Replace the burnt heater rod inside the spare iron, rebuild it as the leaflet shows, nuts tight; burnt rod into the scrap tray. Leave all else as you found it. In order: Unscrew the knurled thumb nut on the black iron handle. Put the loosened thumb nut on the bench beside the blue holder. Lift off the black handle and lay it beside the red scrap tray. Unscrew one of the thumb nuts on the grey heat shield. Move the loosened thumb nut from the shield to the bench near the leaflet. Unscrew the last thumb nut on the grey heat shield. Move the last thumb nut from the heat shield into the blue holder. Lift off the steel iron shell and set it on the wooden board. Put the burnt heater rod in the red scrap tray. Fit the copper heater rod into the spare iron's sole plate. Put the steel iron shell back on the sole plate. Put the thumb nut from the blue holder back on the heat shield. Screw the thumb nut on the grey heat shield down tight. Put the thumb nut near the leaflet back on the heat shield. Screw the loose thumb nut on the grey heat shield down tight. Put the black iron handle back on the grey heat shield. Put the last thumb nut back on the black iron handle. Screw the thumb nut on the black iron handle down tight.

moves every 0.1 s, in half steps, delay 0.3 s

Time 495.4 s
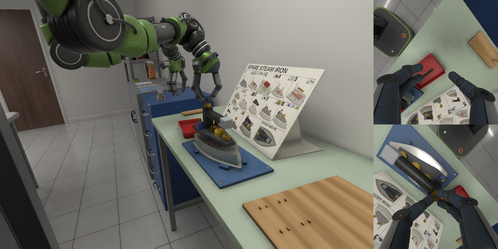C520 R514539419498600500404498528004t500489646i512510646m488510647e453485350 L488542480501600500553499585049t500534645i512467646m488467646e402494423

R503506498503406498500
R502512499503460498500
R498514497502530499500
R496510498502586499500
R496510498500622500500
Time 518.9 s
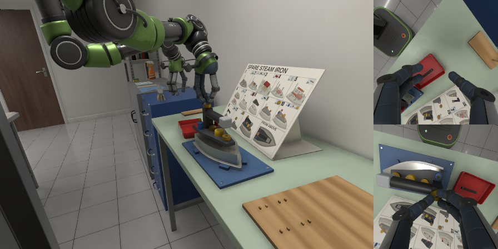C520 R514540419500600500439500579004t500489646i512510647m488510647e459479359 L488542480500600500553499585049t500534645i512467646m488467646e402494423

hold
hold
R498498497500494500500i500501500m500501500
R498498497500462500500t500491501i500509500m500509500
R499498498500426500500t500486501i500515500m500515500
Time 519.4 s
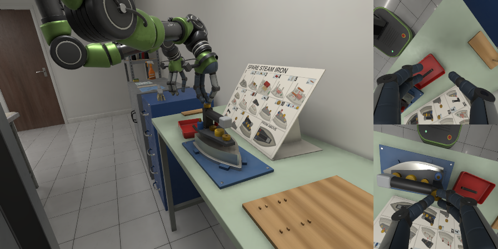C520 R514540419500600500439500579004t500489645i512510647m488510647e459479359 L488542480500600500553500585049t500534645i512467646m488467646e402494423

R497498499500398500500t500487500
R498498501502386499500
R497498499502384499500
R499498498502382499500
R499498498502382499500
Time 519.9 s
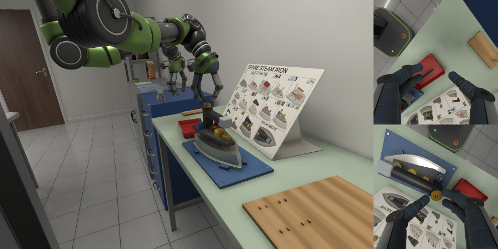C520 R514540419499600500417499555027t500477646i512521647m488521647e456482355 L488542480500600500553500585049t500534645i512467646m488467646e402494423

R501500497503388498500
R503508498503420498500
R506518499
R504522500
R500522500500496500500
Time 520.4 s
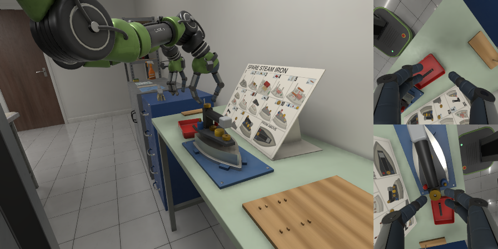C520 R514540420499600499403499475033t500474646i512525647m488525647e450488343 L488542480500600500553500585049t500534645i512467646m488467646e402494423

hold
hold
hold
hold
Rt500505500i500494500m500494500
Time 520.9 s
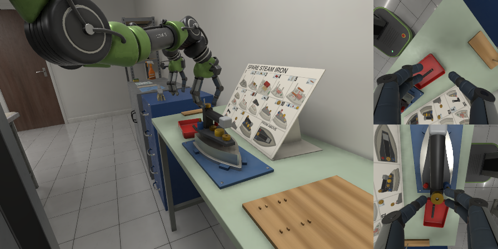C520 R515544420500600500410499457033t500474646i512525647m488525647e450489341 L488542480500600500553499585049t500534645i512467646m488467646e402494423

hold
Rt500505500i500494500m500494500
Rt500505500i500494500m500494500
Rt500505500i500494500m500494500
Rt500505500i500498499m500497499
Rt500506498i500493498m500494498
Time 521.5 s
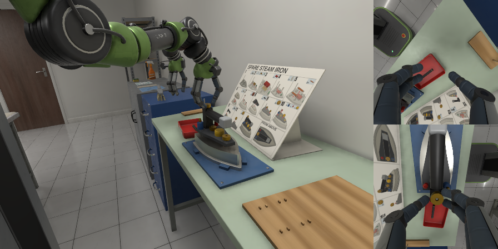C520 R515544420500600500410500457023t500479646i512519647m488519647e450489341 L488542480500600500553499585049t500534645i512467646m488467646e402494423

Rt500520490i500482492m500483493
Rt500532481i500472487m500473487
Rt500534478i500470484m500470485
R501498497502508499500i500470485
R500496496502524499500t500533480i500469484
R500496496501536497500
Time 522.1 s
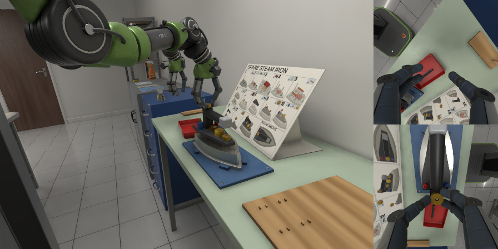C520 R515544420499600500410499457016t500484645i512516647m488516647e450489341 L488542480500600500553500585049t500534645i512467646m488467646e402494423

R500496496499544498500m500470485
R498496497499548498500
R499496498500550500500i500472485
R499496498502550499500
R499496498500548500500
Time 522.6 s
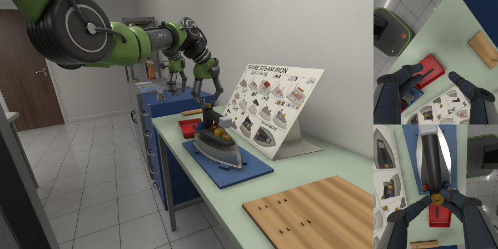C520 R515544420500600500404500472014t500485644i512515646m488516647e450489342 L488542480500600500553499585049t500534645i512467646m488467646e402494423

R499496498499548498500
R499496498499548498500t500531481i500474487m500469484
R499496498499550498500
R499496498500550500500
R500496500500542500500
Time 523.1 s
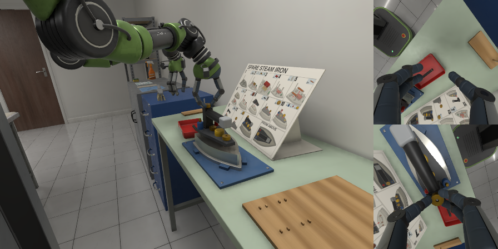C520 R515544419499600500400499507012t500485644i512513646m488516647e452487347 L488542480500600500553499585049t500534645i512467646m488467646e402494423

hold
R500496500
hold
hold
R500496500500514500500
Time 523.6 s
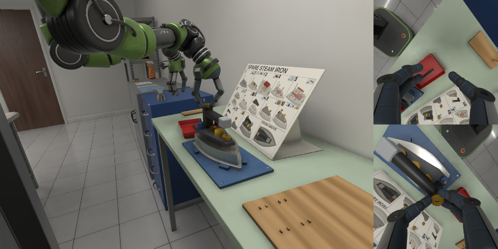C520 R515544419500600500407500536012t500485644i512513646m488516647e454484351 L488542480500600500553499585049t500534645i512467646m488467646e402494423

R500496500500526500500
R500496500500534500500
R500496500502534499500
R500496500501526497500
hold
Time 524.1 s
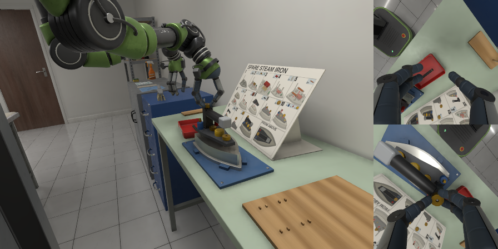C520 R515544419499600500410500543012t500485644i512513646m488517647e455484352 L488542480500600500553499585049t500534645i512467646m488467646e402494423

Ri500475487m500468483
hold
R500496500500502500500
hold
R500496500500508500500
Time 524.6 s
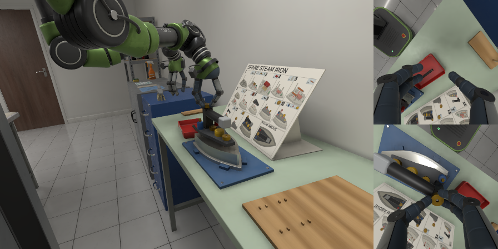C520 R514544419500600500417500556012t500485644i512513646m488517647e456482355 L488542480500600500553499585049t500534645i512467646m488467646e402494423

R500496500500520500500
R500496500500524500500
hold
hold
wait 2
R500496500502514499500
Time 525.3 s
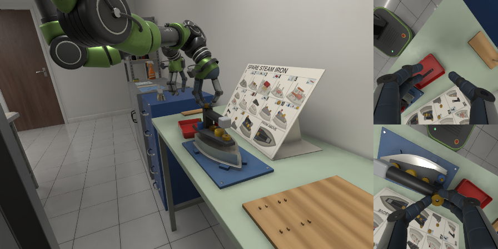C520 R514544419500600500423500564012t500485644i512513646m488516647e457481356 L488542480500600500553499585049t500534645i512467646m488467646e402494423

R500496500502524499500
R500496500500534500500
R500496500500534500500
R500496500500526500500
hold
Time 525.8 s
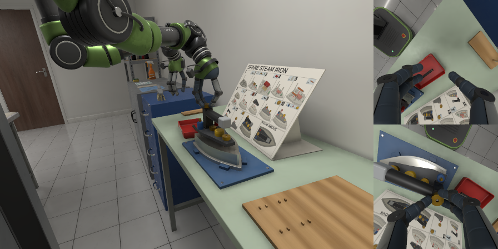C520 R514544419500600500427500568012t500485644i512513646m488517647e457481357 L488542480500600500553499585049t500534645i512467646m488467646e402494423

hold
Rt500531482i500476488m500467482
hold
hold
R502496499500514500500
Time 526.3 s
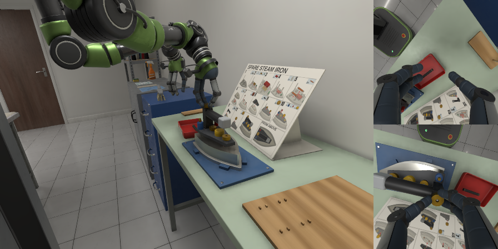C520 R514544419500600500438500579012t500485644i512512646m488517647e459479359 L488542480500600500553499585049t500534645i512467646m488467646e402494423

R502496499500526500500
R500496500500534500500
R500496500500536500500
R502496499500528500500
R502496499
hold
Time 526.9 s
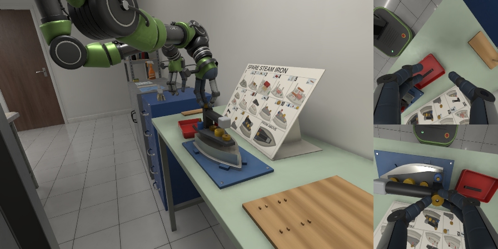C520 R514544419500600500448500586012t500485644i512512646m488517647e460478360 L488542480500600500553499585049t500534645i512467646m488467646e402494423

hold
hold
R499498498500500500500
hold
hold
hold
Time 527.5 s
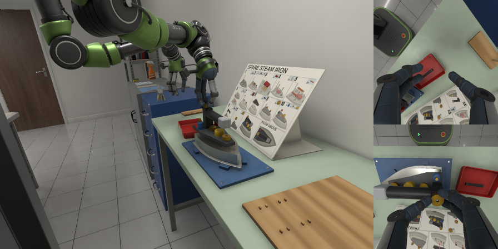C520 R514544419500600500456500590012t500485644i512512646m488517647e461477362 L488542480501600500553499585049t500534645i512467646m488467646e402494423

R499498498500500500500
hold
Rm500466481
hold
Rt500522489i500483492m500475488
Rt500507497i500495498m500492497
Rt500499500i500501500m500501500
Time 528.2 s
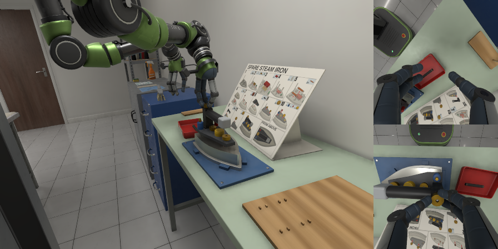C520 R514544419500600500455500589013t500484644i512512646m488517647e461477362 L488542480500600500553499585049t500534645i512467646m488467646e402494423

Rt500498500i500502500m500502500
Rt500497500i500503500m500503500
Rt500496500i500505500m500504500
Rt500493501i500509500m500505500
Rt500495501i500509500
Rm500502500
Ri500502501
hold
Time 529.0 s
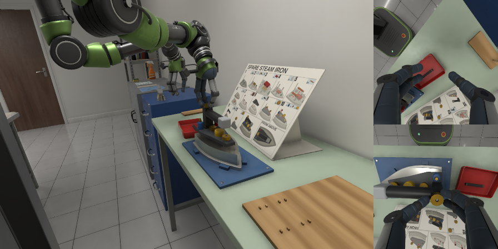C520 R514544419500600500456500590025t500479644i512519646m488522647e461477362 L488542480500600500553500585049t500534645i512467646m488467646e402494423

Ri500499500
R498498497502492499500
R501498497502454499500
R502498499502410499500
R503498501500376500500
R502496499499372498500
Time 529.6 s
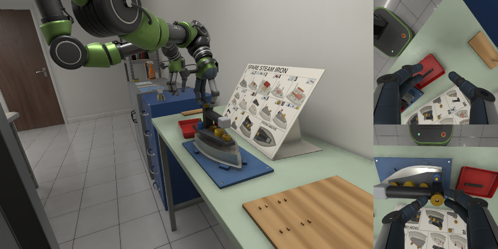C520 R514544419500600500455500589031t500476645i512524647m488524647e461477362 L488542480500600500553499585049t500534645i512467646m488467646e402494423

R501496497501408497500
R501498497501450497500
hold
hold
hold
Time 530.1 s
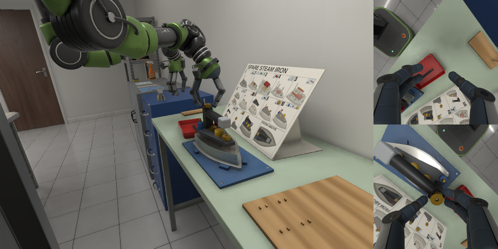C520 R514544419499600499407500537031t500476645i512524646m488524647e454484352 L487542480500600500553499585049t500534645i512467646m488467646e402494423

hold
hold
Rt500504500i500495500m500494499
hold
Rm500495500
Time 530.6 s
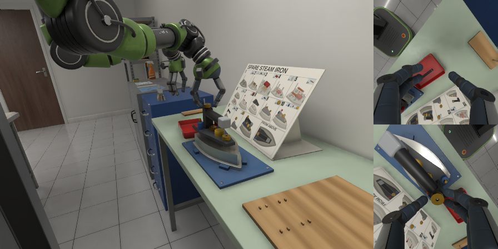C520 R515544420500600500405500530031t500476645i512524646m488524647e453485350 L488542480500600500553500585049t500534645i512467646m488467646e402494423

R499498498t500504500i500495500m500496500
Ri500495500m500496500
Rt500504501i500501500m500499500
Rt500504501i500501500m500501500
Rt500500499i500498500m500498500
Rt500514493i500485495m500486495
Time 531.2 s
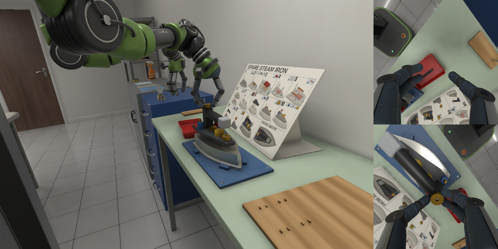C520 R515544420500600500405500530020t500481645i512518647m488518647e453485350 L488542480500600500553500585049t500534645i512467646m488467646e402494423

Rt500526485i500474489m500475489
R499498498500504500500t500533480i500469485m500470485
R498496497500518500500i500471485
R498496497500532500500i500472486
R498496497500542500500
R498496497500548500500
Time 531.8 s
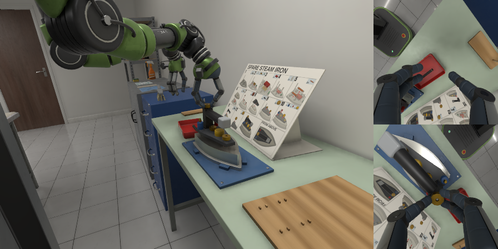C520 R515544420500600500405500531013t500485644i512515646m488515646e454485351 L488542480500600500553499585049t500534645i512467646m488467646e402494423

R498496497500550500500
R499496498502552499500
R500496500501552497500i500475487m500469484
R502496503499548498500i500481490m500467483
R504496502499532498500i500484492
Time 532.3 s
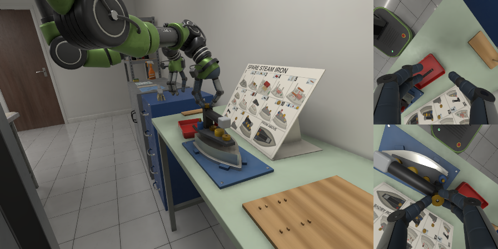C520 R514544419499600500418499557012t500486643i512511645m488518646e456483354 L488542480500600500553499585049t500534645i512467646m488467646e402494423

R505496504500518500500
hold
hold
Ri500487493m500465482
R500500500500500500500
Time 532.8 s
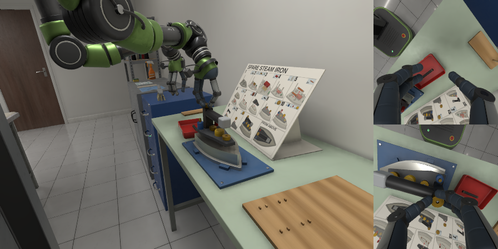C520 R514544418499600500434500575010t500486643i512507644m488519647e458480358 L488542480500600500553499585049t500534645i512467646m488467646e403494423

hold
hold
hold
hold
Rt500518492i500493497m500479492
Rt500502500i500499500m500498500
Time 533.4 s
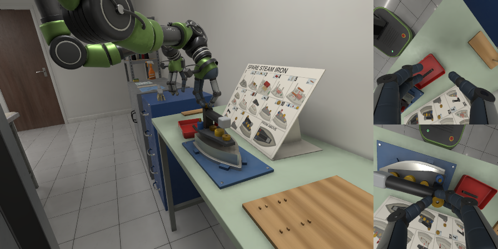C520 R514544418499600500434499575010t500486643i512507644m488519647e458480358 L488542480500600500553499585049t500534645i512467646m488467646e403494423

Rt500499500i500501500m500501500
Rt500498500i500502500m500502500
Rt500497500i500503500m500503500
Rt500494500i500510501m500504500
Rt500492501i500515502
Rt500495501i500519502m500501499
R500498500t500497501i500517502
Rt500499501i500506501m500499500
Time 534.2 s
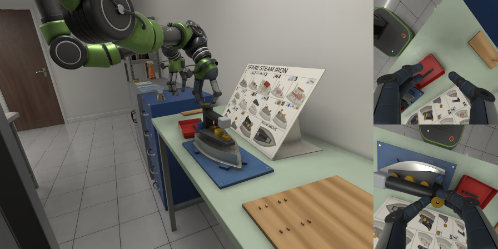C520 R514544418499600499435500576020t500480644i512511644m488524647e458480358 L488542480500600500553499585049t500534645i512467646m488467646e403494423

Ri500499501
Ri500496500
Ri500496500
hold
R500498500502486499500
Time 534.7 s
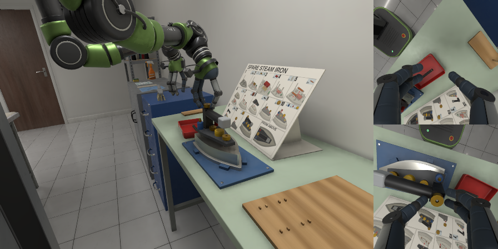C520 R514544419499600500435500576033t500476645i512526647m488524647e458480358 L488542480500600500553500585049t500534645i512467646m488467646e402494423

R502496503502458499500
R502496503502430499500
R501496502499412498500
R500498500499420498500
R500498500501446497500
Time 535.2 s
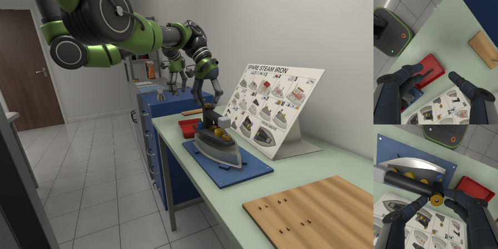C520 R514544419499600500425499567031t500476645i512523646m488524647e457481357 L488542480500600500553500585049t500534645i512467646m488467646e402494423

R500498500502474499500
hold
hold
hold
hold
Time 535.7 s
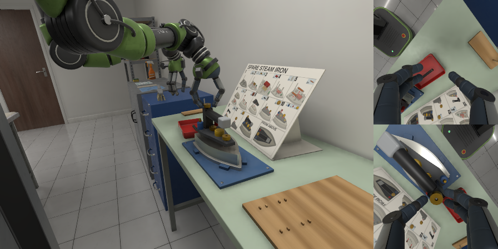C520 R514544420500600500405500530031t500476645i512523646m488524647e454485351 L488542480500600500553499585049t500534645i512467646m488467646e402494423

Rt500503500i500497500m500496500
Rt500505500i500495500m500494500
R500498496
Rt500505500i500495500m500494500
Rt500505500i500495500m500494500
Rt500505500i500499500m500494500
